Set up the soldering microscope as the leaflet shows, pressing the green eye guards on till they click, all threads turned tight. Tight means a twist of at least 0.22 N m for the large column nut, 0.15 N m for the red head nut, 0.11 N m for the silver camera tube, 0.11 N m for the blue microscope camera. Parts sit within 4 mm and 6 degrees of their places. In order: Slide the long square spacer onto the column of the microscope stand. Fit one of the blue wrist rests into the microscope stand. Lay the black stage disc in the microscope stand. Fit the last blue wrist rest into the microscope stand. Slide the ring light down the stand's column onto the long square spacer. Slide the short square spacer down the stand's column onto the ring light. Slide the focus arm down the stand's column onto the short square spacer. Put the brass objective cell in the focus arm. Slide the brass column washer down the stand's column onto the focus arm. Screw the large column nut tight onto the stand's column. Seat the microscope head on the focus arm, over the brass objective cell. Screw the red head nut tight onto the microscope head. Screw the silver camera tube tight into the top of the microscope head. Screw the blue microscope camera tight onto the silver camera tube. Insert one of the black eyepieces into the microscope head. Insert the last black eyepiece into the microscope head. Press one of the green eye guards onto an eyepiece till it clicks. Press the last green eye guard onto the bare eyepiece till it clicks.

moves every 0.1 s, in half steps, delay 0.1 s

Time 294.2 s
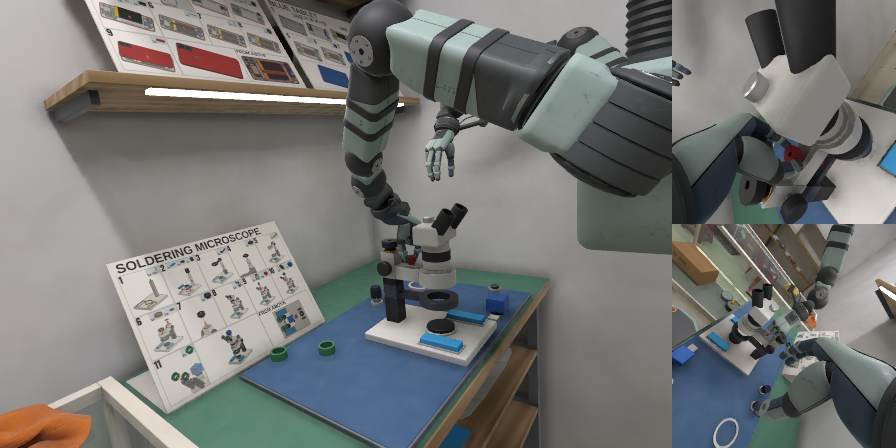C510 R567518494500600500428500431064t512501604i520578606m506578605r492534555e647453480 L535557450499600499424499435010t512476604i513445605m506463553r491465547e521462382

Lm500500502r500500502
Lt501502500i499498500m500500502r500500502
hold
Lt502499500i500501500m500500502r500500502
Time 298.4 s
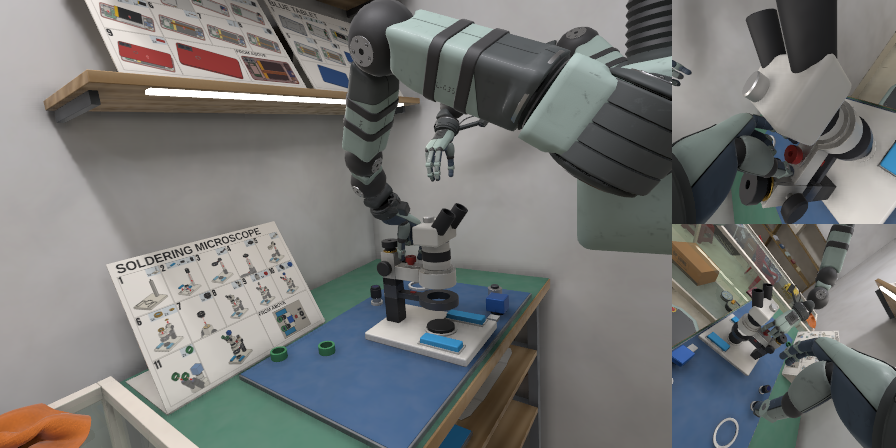C510 R567518494500600500428500431064t512501604i520578606m506578605r492534555e647453480 L535557450499600500424499435008t500475605i525445605m506463558r491466552e521462382

Lt512503499i489498499
Lt507496499i495505499
Lt503488498i500512498
Lt501485497i502515497
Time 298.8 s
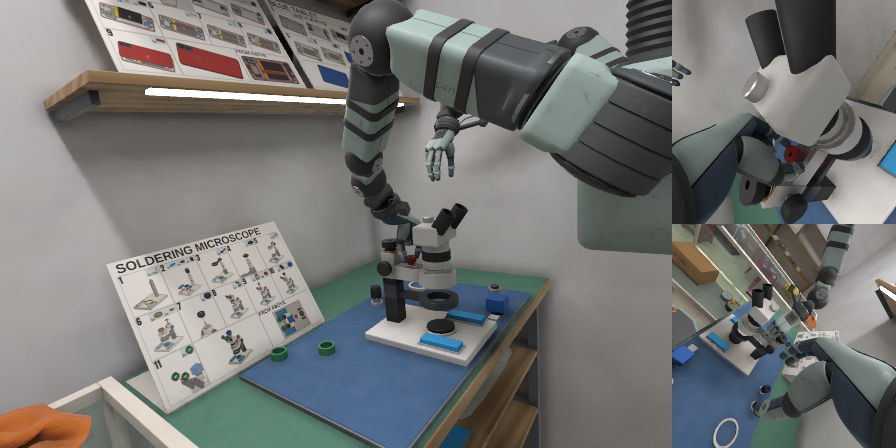C510 R567518494500600500428500431064t512501604i520578606m506578605r492534555e647453480 L535557450499600500424499435011t514477604i513444605m506463558r491466552e521462382

Lt498487497
Lt497488496i502513496
Lt497487496i503513496
Lt497486496
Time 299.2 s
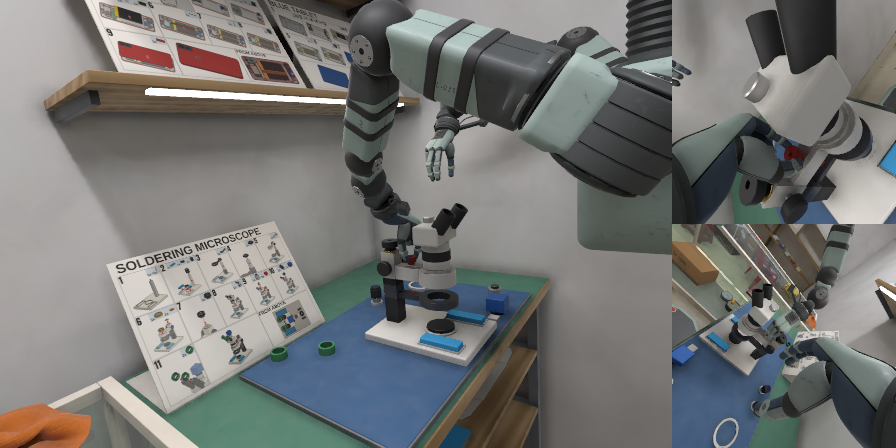C510 R567518494500600500428500431064t512501604i520578606m506578605r492534555e647453480 L535557450499600499424499435008t512475604i513445605m506463558r491466552e521462382

Lt497486496i503514495
Lt498485497i503514496
Lt499484497i503515496
Lt500484497
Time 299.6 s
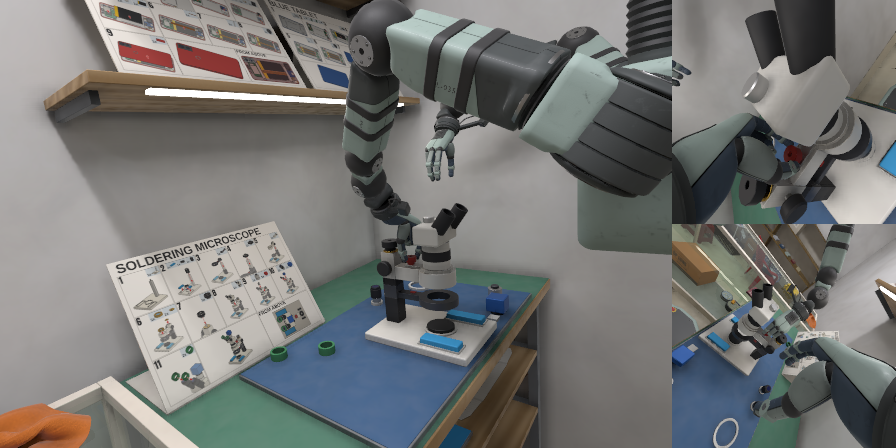C510 R567518494500600500428500431064t512501604i520578606m506578605r492534555e646453480 L535557450499600500424499435005t505473604i520448605m506463558r491466552e521462382

Lt502484497i499514495
Lt496498500i502501500
Lt495501500i504498500
Lt496502500i504497500
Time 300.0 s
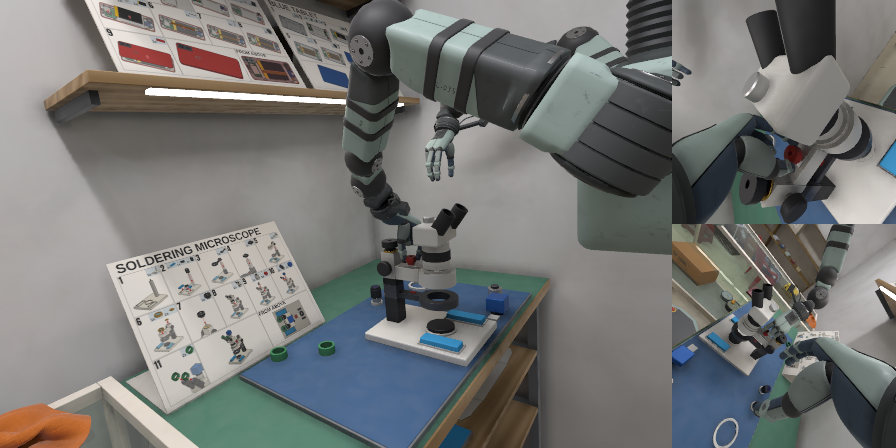C510 R567518494500600500428500431064t512501604i520578606m506578605r492534555e646453480 L535557450499600500424499435003t499471604i525449605m506463558r491466552e521462382

Lt500505500i500495500
Lt507507500i493493500
Lt513508500i487493500
Lt514505500i488495500
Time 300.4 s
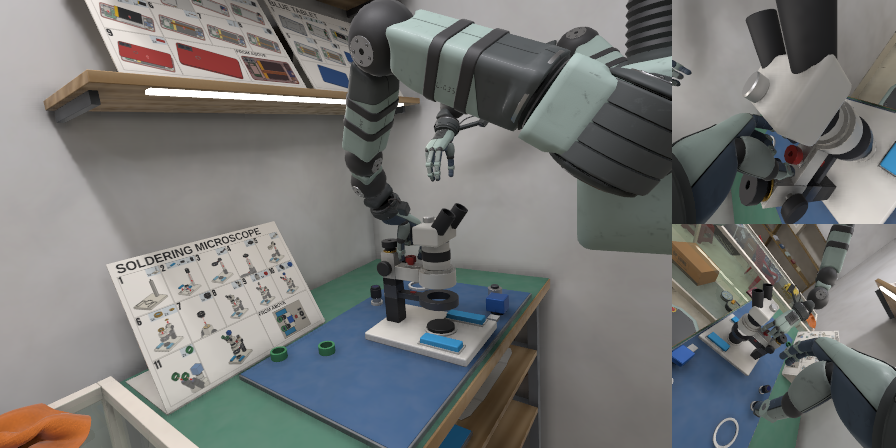C510 R567518494500600500428500431064t512501604i520578606m506578605r492534555e647453480 L535557450499600500424499435013t505478605i520442605m506463558r491466552e521462382

Lt509499499i493502499
Lt504491498i498509498
Lt501485497i501515497
Lt498487497i502514497
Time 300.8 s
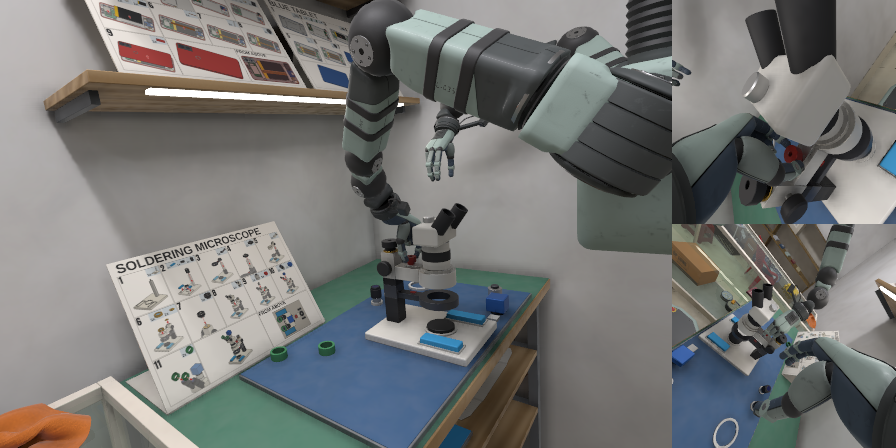C510 R567518494500600500428500431064t512501604i520578606m506578605r492534555e647453480 L535557450499600499424499435009t513476604i513445604m506463558r491466552e521462382

Lt498488497
Lt497487496
Li503513496
Lt498485496i504513496
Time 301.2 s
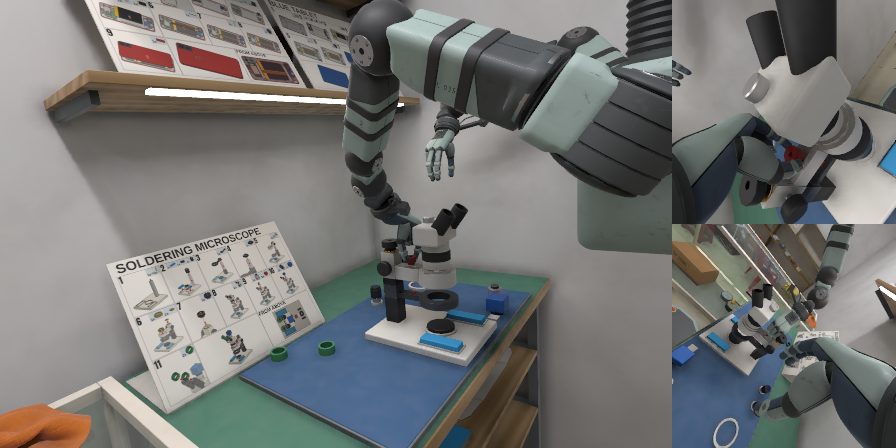C510 R567518494500600500428500431064t512501604i520578606m506578605r492534555e647453480 L535557450499600499424499435009t511475604i514446605m506463558r491466552e521462382

Lt498485497i504514496
Lt498484497
Lt499484497i501515496
Lt500483497
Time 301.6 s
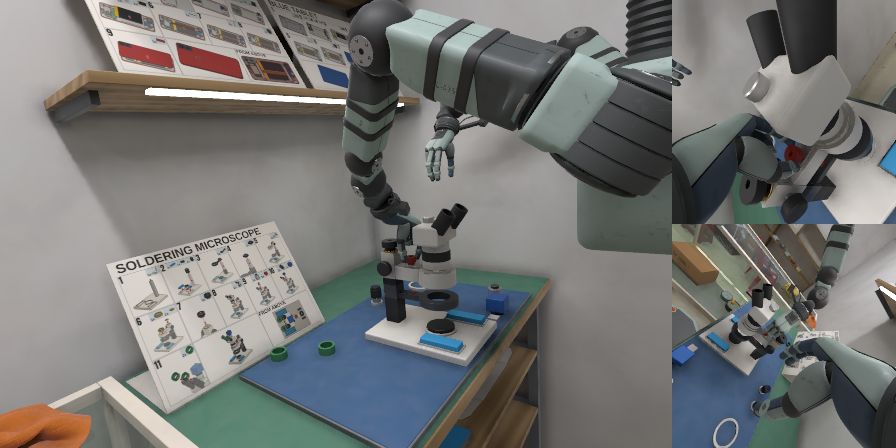C510 R567518494500600500428500431064t512501604i520578606m506578605r492534555e646453480 L535557450499600500424499435006t506473605i521448605m506463558r491466552e521462382

Lt494496500i503503500
L501500498500502500500t494499499i504500499
Lt494501499i505498500
Lt498503499i502496500
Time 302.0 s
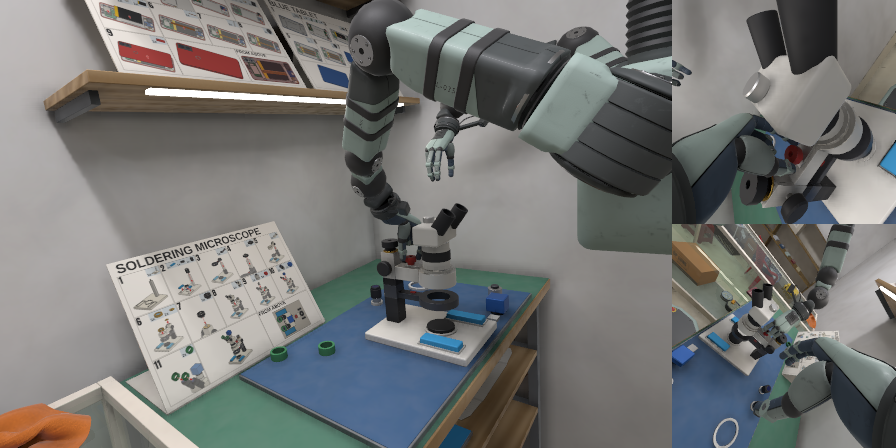C510 R567518494500600500428500431064t512501604i520578606m506578605r492534555e647453480 L535557450499600499423499436003t499472605i526449605m506463558r491466552e521462382

Lt504506500i495494500
Lt511508500i489493500
Lt514506500i486494500
Lt511502500i491499500
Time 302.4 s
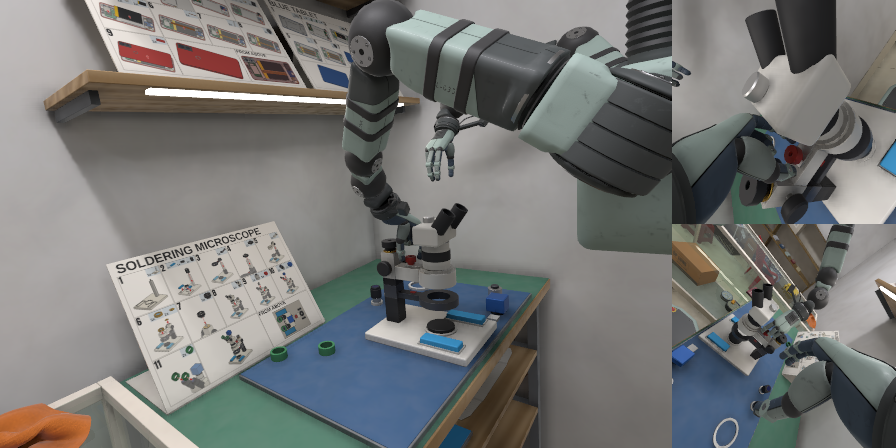C510 R567518494500600500428500431064t512501604i520578606m506578605r492534555e647453480 L535557450499600499423499436013t505478604i519442605m506463558r491466552e521462382

Lt506494499i496506499
Lt502487497i500513497
Lt501485496i502515496
Lt498487497
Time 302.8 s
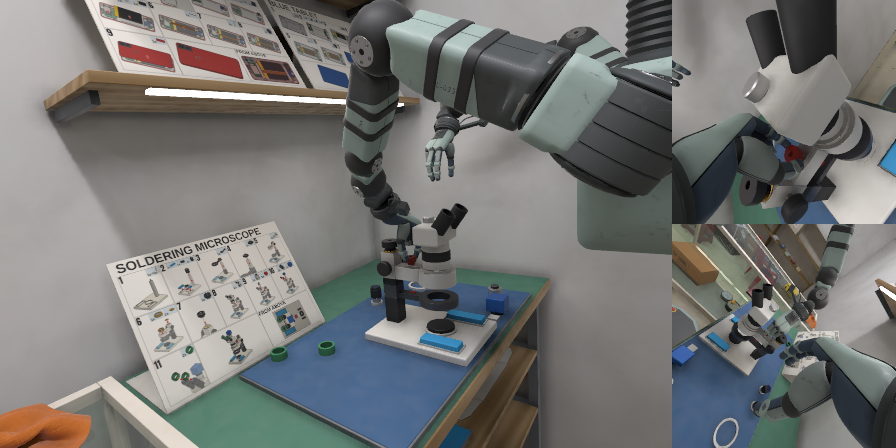C510 R567518494500600500428500431064t512501604i520578606m506578605r492534555e647453480 L535557450499600499423499436009t513475604i513445605m506463558r491466552e521462382

Lt497488497i502513497
Lt497487496i503513496
Lt497486496
Lt497485497i504514496
L501500496t496484497i504514496
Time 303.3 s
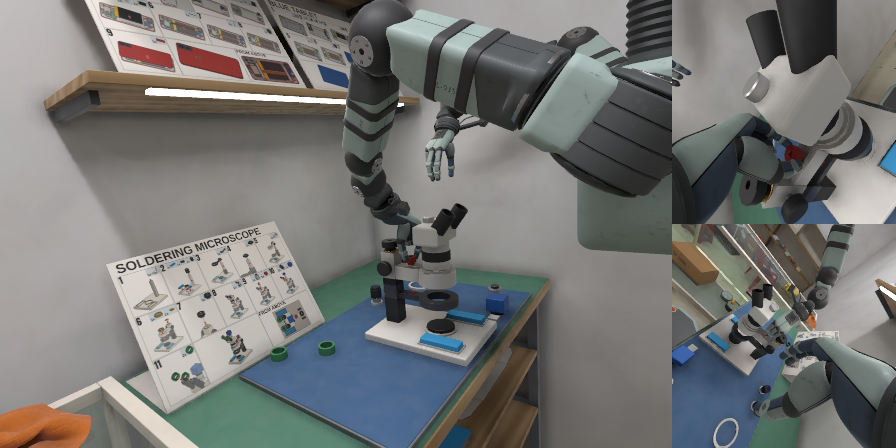C510 R567518494500600500428500431064t512501604i520578606m506578605r492534555e647453480 L535557450499600500423499436008t511475604i516446605m506463558r491466552e521462382

Lt496483497i503515496
Li501516496
Lt498483496i499516495
Lt491497498i504503499
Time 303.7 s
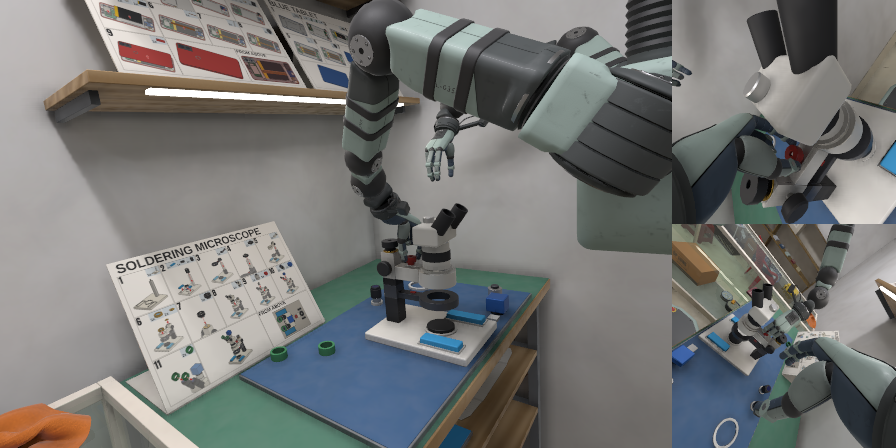C510 R567518494500600500428500431064t512501604i520578606m506578605r492534555e647453480 L535557449499600499424499436003t506473605i523451605m506463558r491466552e521462382

Lt490500499i505497500
Lt492501499i504495500
Lt500504499i499493500
Lt509506499i492493500
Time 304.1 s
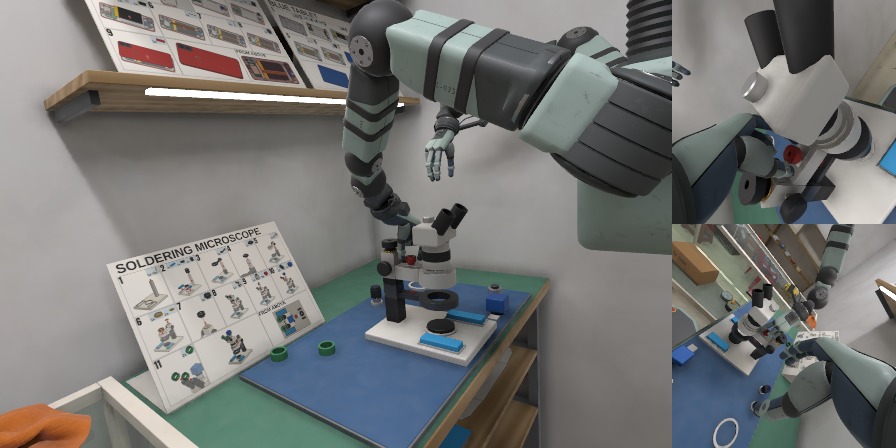C510 R567518495500600500428500431064t512501604i520578606m506578605r492534555e646453480 L535557450499600499423499436008t500475604i526445605m506463558r491466552e521463382

Lt514507500i487493500
Lt512504500i488497500
Lt507498499i493503499
Lt503490498i499511498
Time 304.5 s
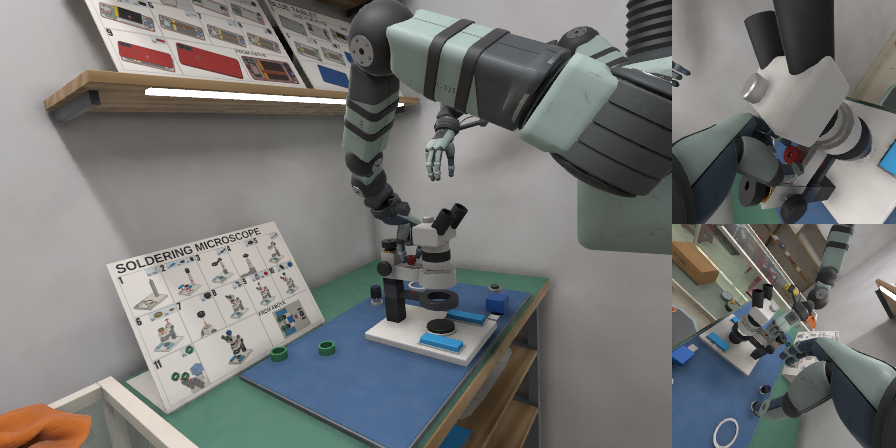C510 R567518494500600500428500431064t512501604i520578606m506578605r492534555e647453480 L535557450499600500423499436013t513478604i513443605m506463558r491466552e521462382

Lt502485497i502515497
Lt498487497i502514497
Lt498487497
Lt498487496i503513496
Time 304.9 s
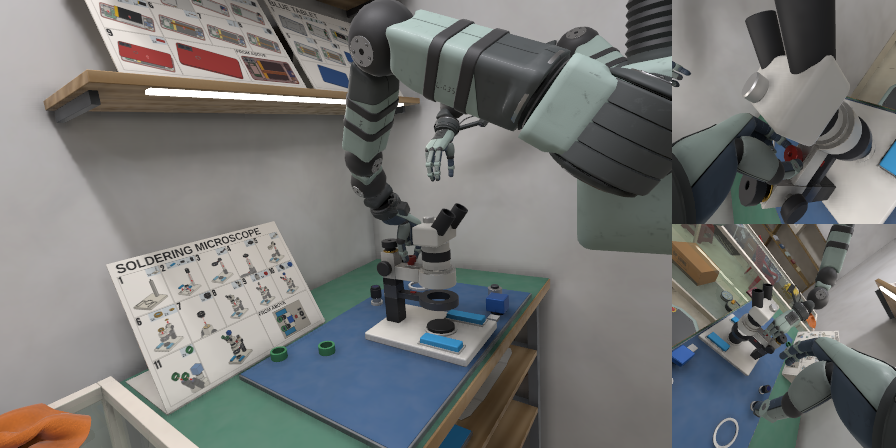C510 R567518494500600500428500431064t512501604i520578606m506578605r492534555e647453480 L535557450499600499423499436009t511476604i513445605m506463558r491466552e521462382

Lt498486496
Lt498485497i504514496
Lt497484497i503514496
Li503515496
Lt496483497
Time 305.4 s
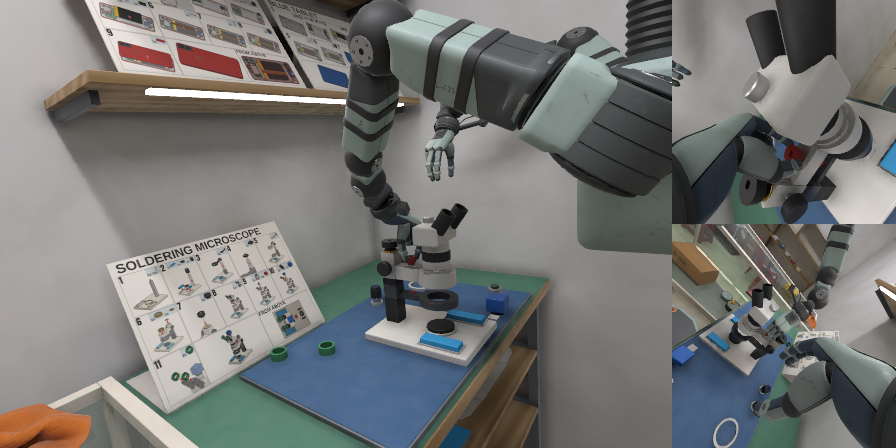C510 R567518494500600500428500431064t512501604i520578606m506578605r492534555e646453480 L535557450499600500424499436008t511475605i518446605m506463558r491466552e521462382

Li500516495
Lt499487498i499510497
Lt495493498i501503499
Lt490499498i504497500
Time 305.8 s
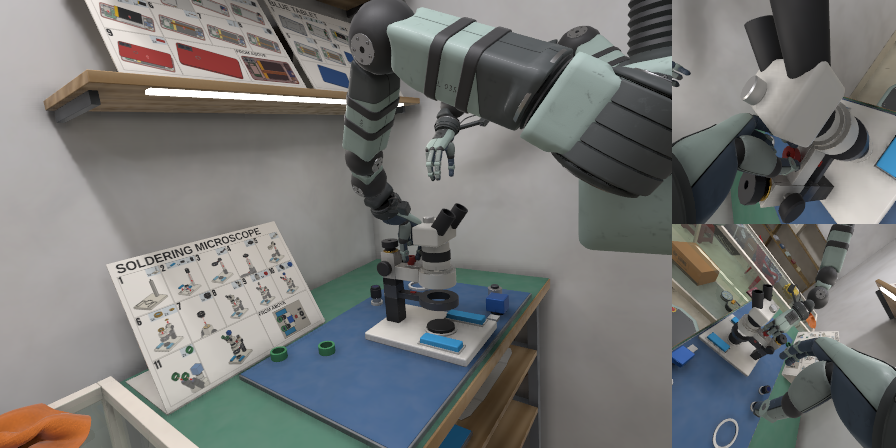C510 R567518494500600500428500431064t512501604i520578606m506578605r492534555e646453480 L535557449499600499424499436003t508473606i523452605m506463558r491466552e521462382

Lt489500498i505495500
Lt495503498i501493500
Lt504506499i494492500
Lt511507500i488493500
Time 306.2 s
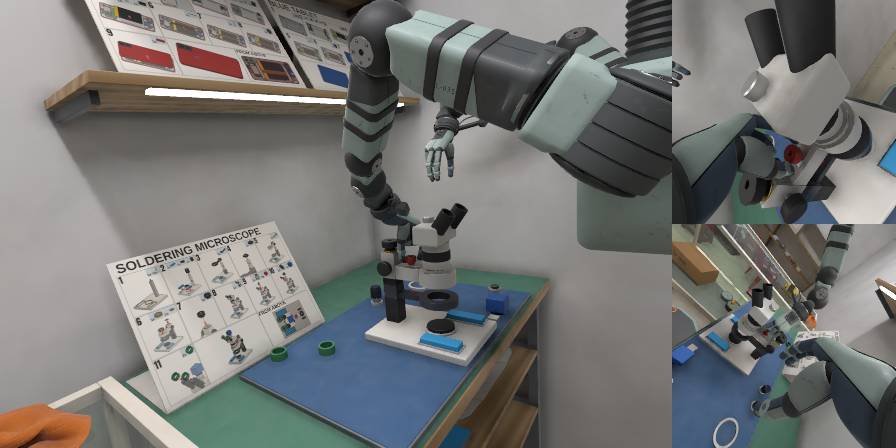C510 R567518495500600500428500431064t512501604i520578606m506578605r492534555e647453480 L535557450499600499423499436009t500475604i525445605m506463558r491466552e521462382

Lt512506500i488495500
Lt499499500i500501500
Lt503501500i497500500m500501503r500500502
Lt504502500m499501504r500500503
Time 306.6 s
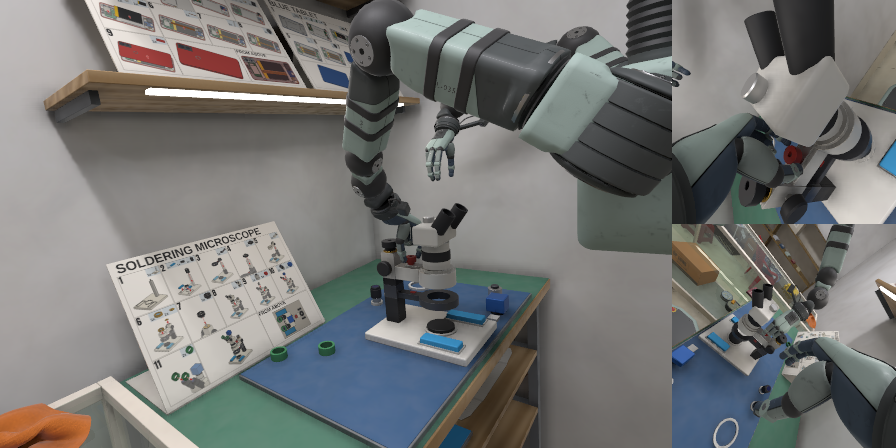C510 R567518494500600500428500431064t512501604i520578606m506578605r492534555e647453480 L535557450499600500423499436014t507479604i517441605m506463559r491466553e521462382

L501496498
L501482498i498499500
L501470496502498499500
L499476496
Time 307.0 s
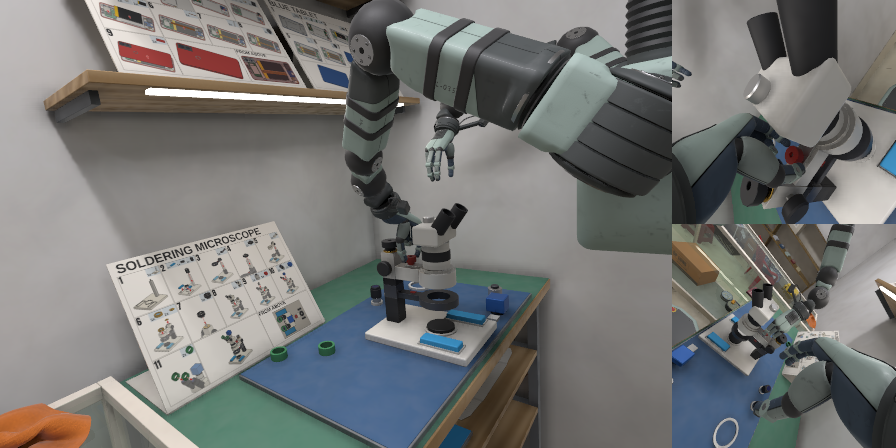C510 R567518494500600500428500431064t512501604i520578606m506578605r492534555e647453480 L535554450499600500424499435017t513481604i513440605m505464562r491466555e521460381

hold
L501498498
hold
hold
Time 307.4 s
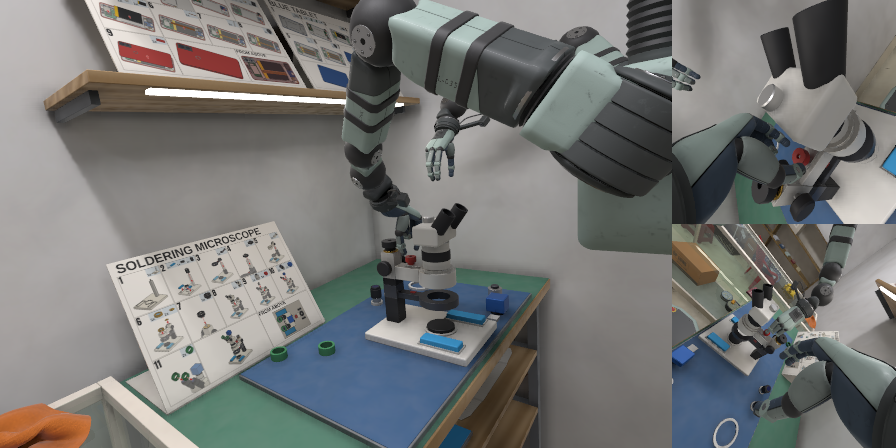C510 R567518494500600500428500431064t512501604i520578606m506578605r492534555e646453480 L535553450499600500424500435017t513481604i513440605m505464562r491466555e521460380

Lt500502501i500497501m500500503
Lt500510502i501489502m500497516
L499498496t500517501i503479501m499480535
Lt500525498i504480499m499460538
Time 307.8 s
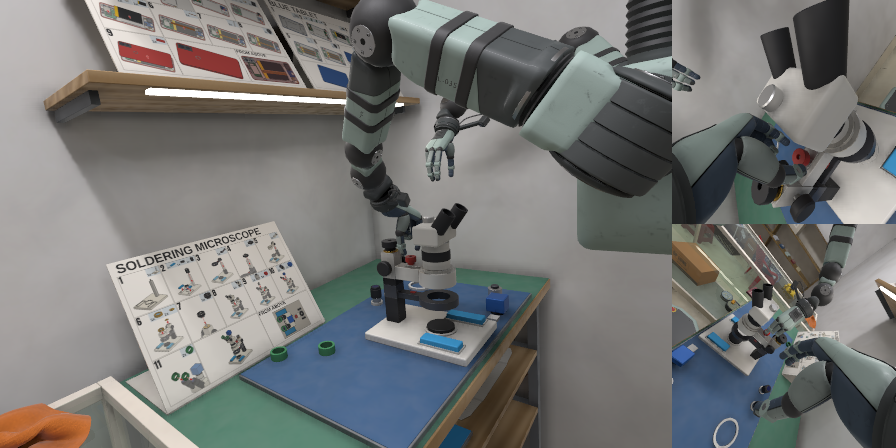C510 R567518494500600500428500431064t512501604i520578606m506578605r492534555e647453480 L535553450499600500424500435027t513487606i513432607m505463573r491466555e521460380

Li505486498m500452524
Lt500513498i504492499m502465508
hold
Li501497499m501494499
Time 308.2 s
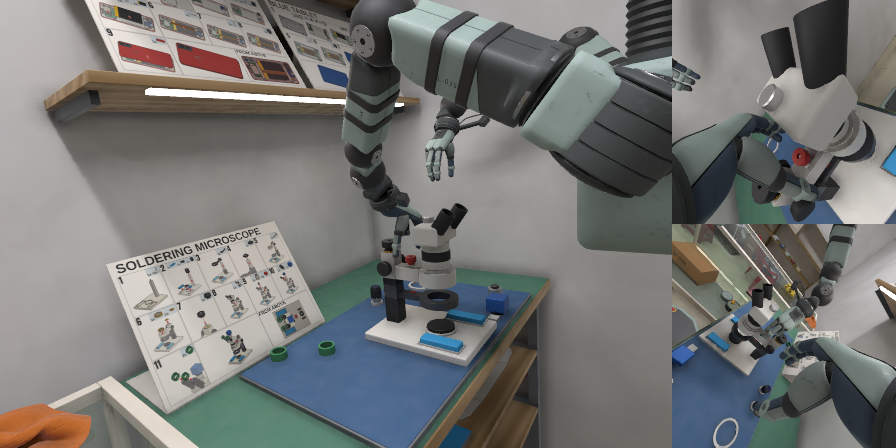C510 R567518494500600500428500431064t512501604i520578606m506578605r492534555e647453480 L535553450499600500424500435081t513510603i519413605m505414606r491466555e521460380

Li501498499
hold
Lm500499500
hold
Lt500493501i500501500m500503500
Lt500489501i500504500m500507500
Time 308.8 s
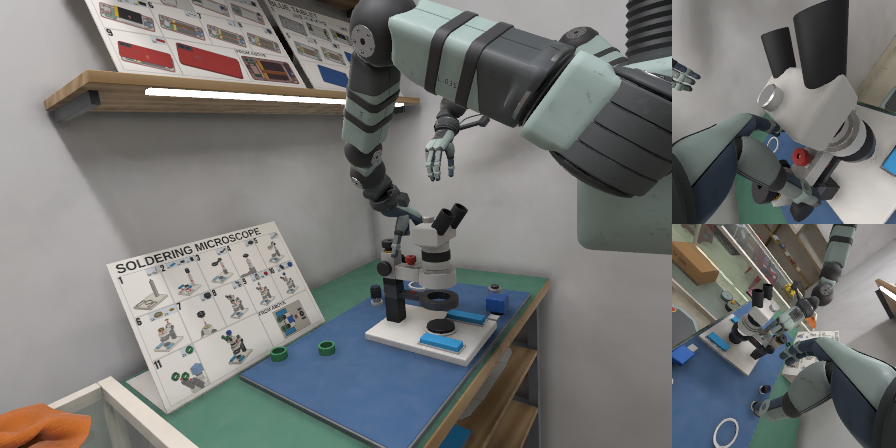C510 R567518494500600500428500431064t512501604i520578606m506578605r492534555e647453480 L535553450499600500424500435080t513507604i520417606m505412605r491466555e521460380

Lt500488501i500506499m500510500
Lt500489500i500506498m500511500
Lt500489500i500505498m500511500
Lt500488500i500505499m500511500
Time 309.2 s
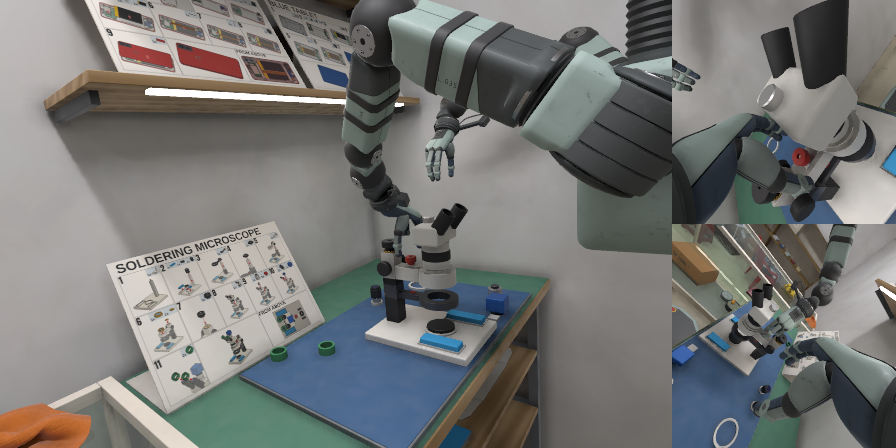C510 R567518494500600500428500431064t512501604i520578606m506578605r492534555e647453480 L535553450499600500424500435058t513495604i519425605m505424605r491466555e521460380

Lt500488500i500507500m500511500
Lt500495500i500510500m500511500
Lt500497500i500511500m500505500
Lt500498500i500505500m500505500
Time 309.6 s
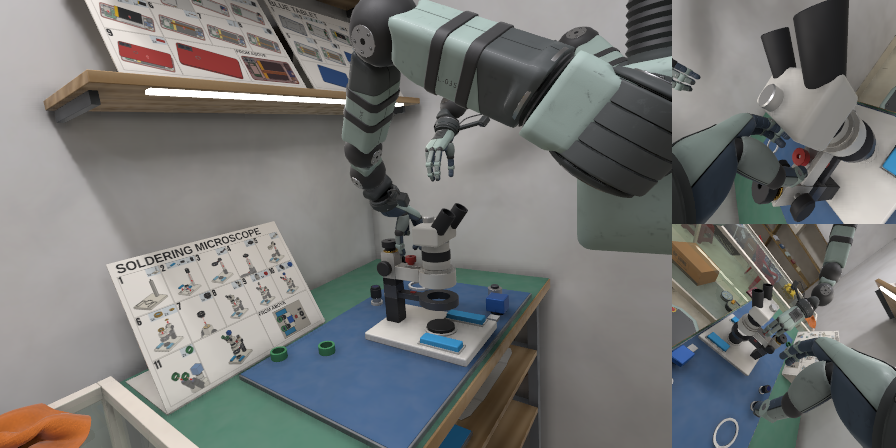C510 R567518494500600500428500431064t512501604i520578606m506578605r492534555e647453480 L535553450499600500424500435037t513485604i519435605m505437605r491466555e521460380

Lt500497500i500504500
Lt500499500i500501500m500501500
Lt500494499i500504500m500503499r500500499
Lt500501500i500499500m500500501r500500501
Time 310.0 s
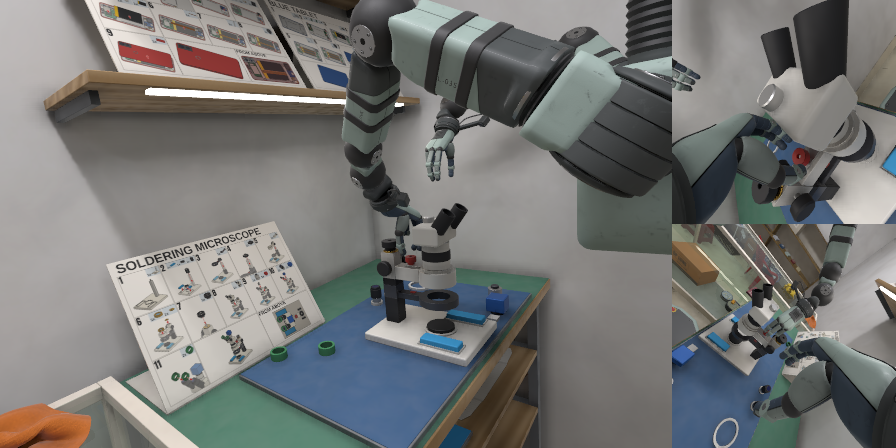C510 R567518494500600500428500431064t512501604i520578606m506578605r492534555e647453480 L535553450499600500424500435031t513482604i519439605m505439605r491466555e521460380

L501500498500496500500t500497500i500501500m500502500r500500499
L501508498500484500500t500501500m500499500r500500501
L501516496500470500500
L499520496500464500500t500501500m500499500
